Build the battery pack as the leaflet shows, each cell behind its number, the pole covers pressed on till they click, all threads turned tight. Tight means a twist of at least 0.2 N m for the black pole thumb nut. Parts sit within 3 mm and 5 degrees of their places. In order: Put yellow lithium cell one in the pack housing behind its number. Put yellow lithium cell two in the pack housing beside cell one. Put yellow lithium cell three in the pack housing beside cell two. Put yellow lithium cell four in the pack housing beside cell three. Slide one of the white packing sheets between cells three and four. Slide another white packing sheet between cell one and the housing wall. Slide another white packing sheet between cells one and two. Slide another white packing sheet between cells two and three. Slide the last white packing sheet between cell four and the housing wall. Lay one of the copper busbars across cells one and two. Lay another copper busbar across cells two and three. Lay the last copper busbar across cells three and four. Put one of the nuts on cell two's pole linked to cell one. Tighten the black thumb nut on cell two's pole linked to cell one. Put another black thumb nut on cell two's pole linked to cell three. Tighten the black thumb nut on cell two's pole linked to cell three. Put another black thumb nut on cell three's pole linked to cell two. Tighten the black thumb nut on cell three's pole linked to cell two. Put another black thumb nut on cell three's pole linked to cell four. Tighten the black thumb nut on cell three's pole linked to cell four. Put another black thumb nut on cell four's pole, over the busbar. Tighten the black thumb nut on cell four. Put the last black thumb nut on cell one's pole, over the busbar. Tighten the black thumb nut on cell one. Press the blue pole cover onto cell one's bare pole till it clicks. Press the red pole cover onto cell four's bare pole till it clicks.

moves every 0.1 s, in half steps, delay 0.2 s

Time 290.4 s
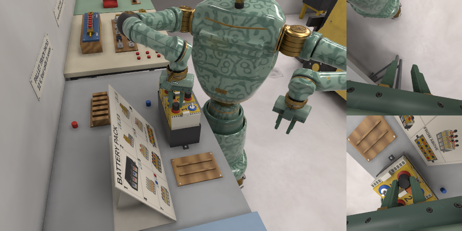C543 R503649420499600501405499530026e458596476 L604670410500600501581500441032e675613421

R499500498499620498500
R499500498499620498500
R499500498499620498500
R499500498499618498500
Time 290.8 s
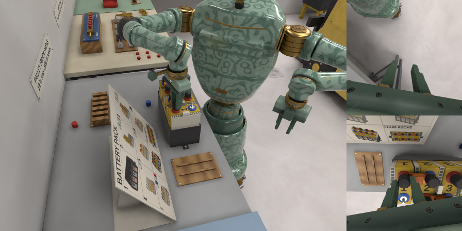C543 R504649420499600501453499588026e458600475 L604670410500600501581500441032e676613421

R497500499497618499500e498534497
R498500501497620499500
R500500500499620498500
R499500498499620498500
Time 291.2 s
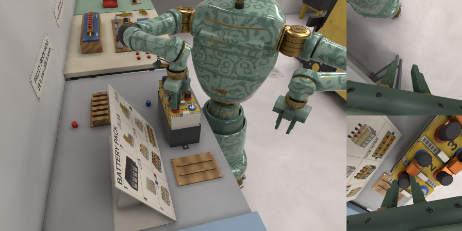C543 R504649420500600501550500587026e457605475 L604670410500600501581501441032e675613421

R500500500499610498500
R500500500500568500500
R500498500500524500500
hold
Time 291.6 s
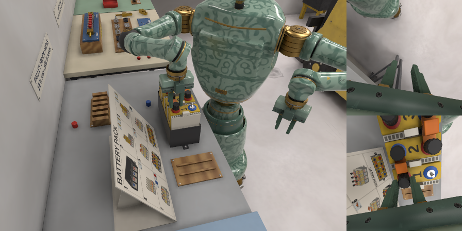C543 R503649420500600500598500522026e458611474 L604670410500600501581500441032e675613421

hold
R500498500500450500510
R500498500500400500507
R500498500500382500500
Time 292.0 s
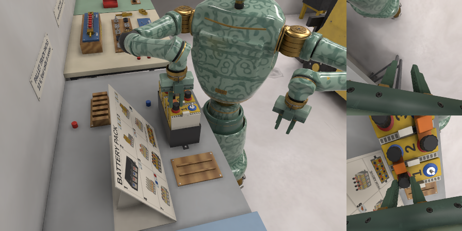C543 R503649420500600500598500522027e458612474 L604670410500600501581500441032e675613421

R501500502500382500500
R500498500500382500500
R500498500498382501500
R501498502498382501500
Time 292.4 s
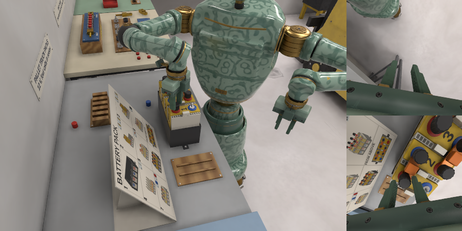C543 R503649420500600500545499589033e457606475 L604670410500600501581500441032e675613421

R499498503500380500500
R498498501500382500500
R500498500500382500500
R501498502498380501500
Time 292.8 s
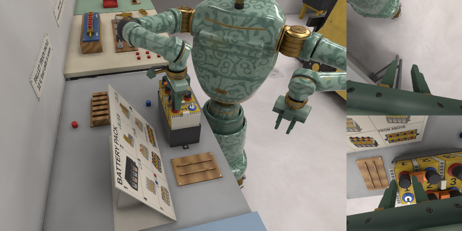C543 R503649420500600500458500591033e457601476 L604670410500600501581500441032e675613421

R501498502498380501500
R500498500498382501500
R500500500501382502500
R500500500501382502500e503490501
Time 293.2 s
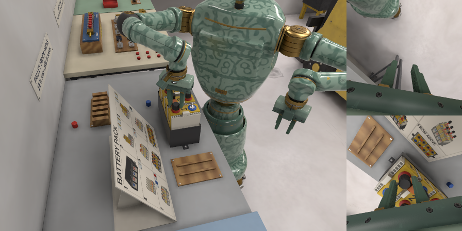C543 R503649420500600500403500524033e457596476 L604670410500600501581500441032e675613421

R500498500500382500500
R501498502498380501500
R501498502498380501500
R501498502500382500500
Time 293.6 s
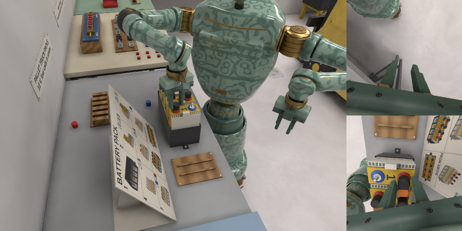C543 R503649420500600501414500449033e458593477 L604670410500600501581500441032e675613421

R500498500500382500500
R498500501501382502500
R500498500499390503500
R500498500500430500500
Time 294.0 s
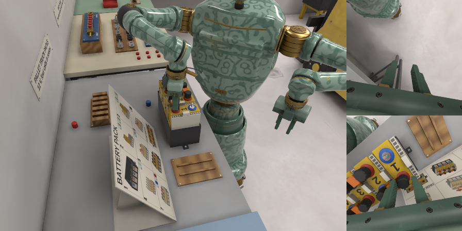C543 R503649420500600500498500400033e459589477 L604670410500600501581500441032e675613421

R501500502
hold
hold
R501498502500550500467
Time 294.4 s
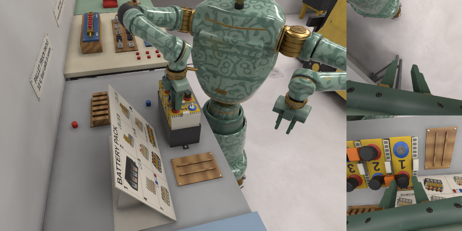C543 R503649420500600500539500408033e459588478 L604670410500600501581500441032e675613421

R501498502500600500500
R500500500499616498500
R500500500499618498500
R500500500500620500500
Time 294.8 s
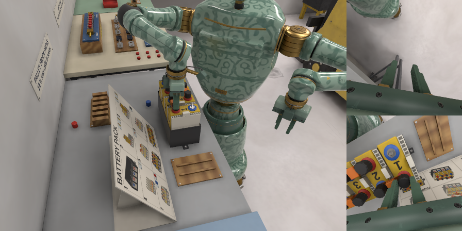C543 R503649420500600500492500400025e459589477 L604670410500600501581500441032e675613421

R500500500499620498500
R502500499499620498500
R500500500499620498500e497522495
R500500500499618498500
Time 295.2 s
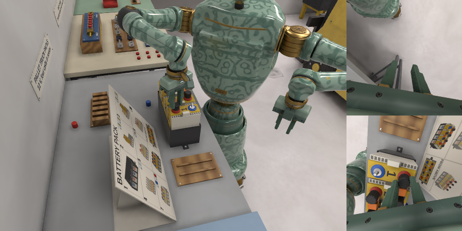C543 R503649420500600500417500444025e458591477 L604670410500600501581500441032e675613421

R500500500501618497500
R500500500501620497500
R500500500501620497500
R500500500499618498500
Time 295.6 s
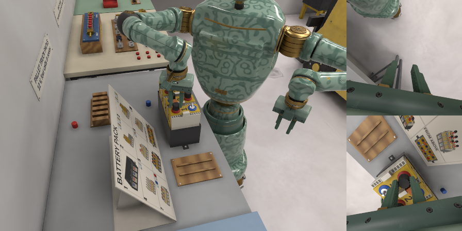C543 R503649420499600500402499518025e458595476 L604670410500600501581500441032e675613421

R500500500499618498500
R500500500499620498500e496530498
R500500500499620498500
R500500500499620498500
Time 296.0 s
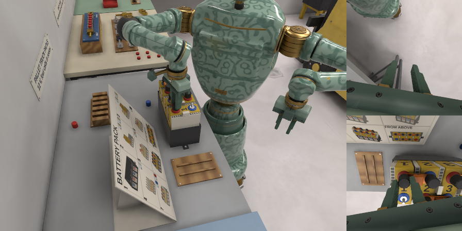C543 R503649420500600501463499593025e457599476 L604670410500600501581500441032e675613421

R502500499500622500500
R502500499500624500500
R500500500500618500500
R500500500500592500500
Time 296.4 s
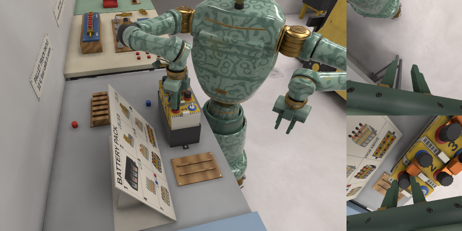C543 R503649420500600500549500587026e457605475 L604670410500600501581500441032e675613421

R500500500500564500500
R500500500500534500500
hold
hold
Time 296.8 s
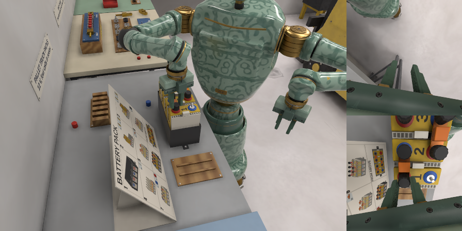C543 R503649420500600500588500547026e458609474 L604670410500600501581500441032e675613421

R500500500500502500511
hold
hold
hold
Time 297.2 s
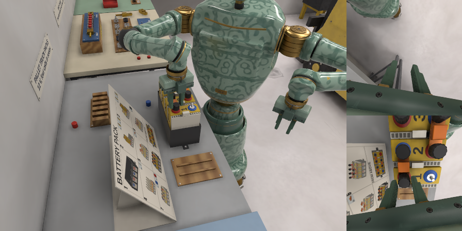C543 R503649420500600500590500543036e458609474 L604670410500600501581500441032e675613421

R499494503
R499476506499496498500
R495458511499486498500
R488464525498460501500
R477478540499434503500
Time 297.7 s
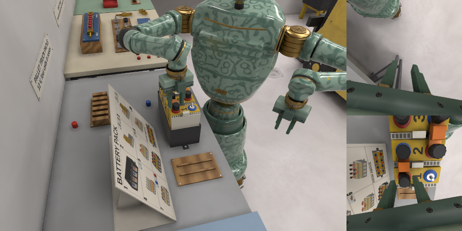C543 R503648420500600500590500543036e457608474 L604670410500600501581500441032e675613421

R469490553501414502500
R464496561502402499500
R464500564500396500500
R464500564500396500500
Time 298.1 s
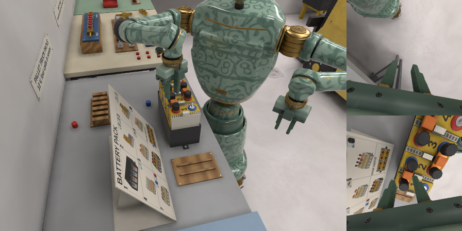C543 R500642426500600500569500572036e452602481 L604670410500600501581500441032e675613421

R464498564501396502500
R464498564501396502500
R464500564501396502500
R464500564501394502500
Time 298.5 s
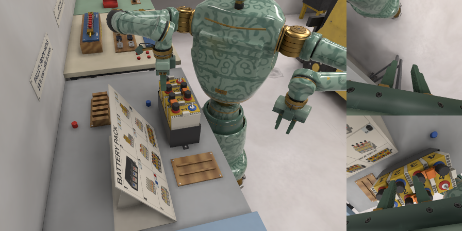C543 R490642442501600500488500599036e443599496 L604670410500600501581501441032e676613421

R464498564501394502500
R464500564500396500500
R463502562500398500500
R466510560501402502500
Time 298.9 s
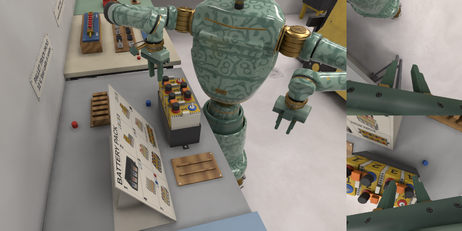C543 R482642456500600500421500561036e438597512 L604670410500600501581501441032e675613421

R470536552501414502500
R475568541501428502500
R480598531501446502500
R484616523500462500500
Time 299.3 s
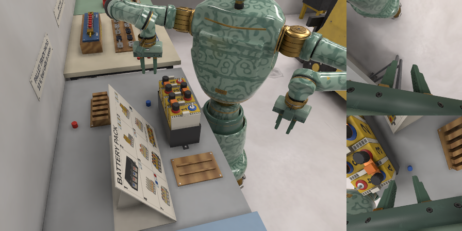C543 R475645468500600500400500494036e435599528 L604670410500600501581501441032e675613421

R491616516500474500500
R494606509498484501500
R498586504
R498564501
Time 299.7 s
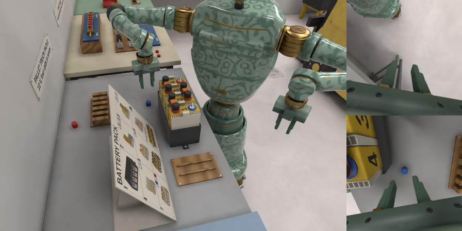C543 R472669474500600501407500462036e434609535 L604670410500600501581500441032e675613421

R500534500
R500510500500500500500
hold
hold
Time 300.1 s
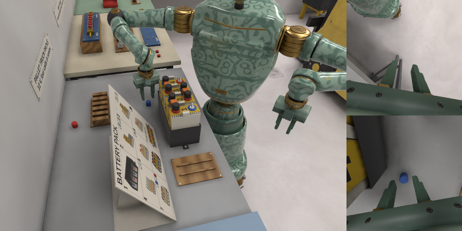C543 R471683474500600500409500460036e434614535 L604670410500600501581500441032e675613421

R500520510
R499540516
R499546513
R499540506
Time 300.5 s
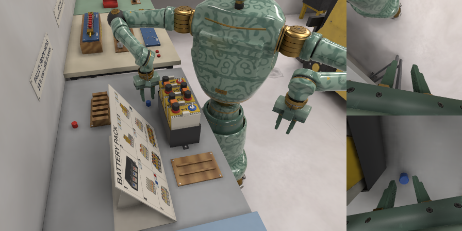C543 R471687475500600500409500460036e434614535 L604670410500600501581500441032e675613421

R499524503
hold
hold
hold
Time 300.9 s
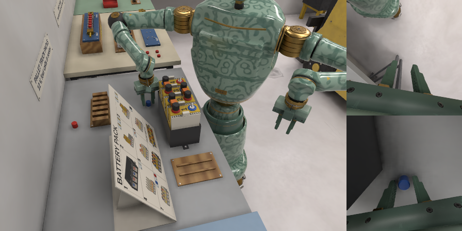C543 R471694477500600500409500460036e434617535 L604670410500600501581500441032e675613421

R500498500500500500464
hold
R500500500
hold
R502484499e499488498
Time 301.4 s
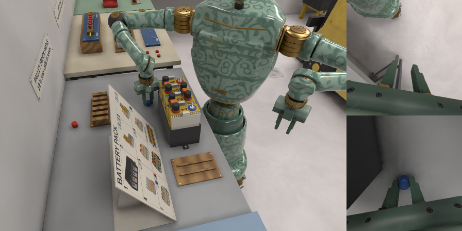C543 R471694477500600500409500460023e434617535 L604670410500600501581500441032e675613421

R502456499
R503424498
R505398494
R508384490
